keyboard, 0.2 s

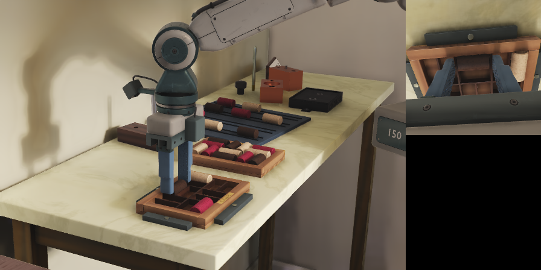R -37 395 1008, 0 100 0, 45 0 89, 48. Base. Camera 1248, 1 30 95, 100 -2 0

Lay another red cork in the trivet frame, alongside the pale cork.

> r13 w1
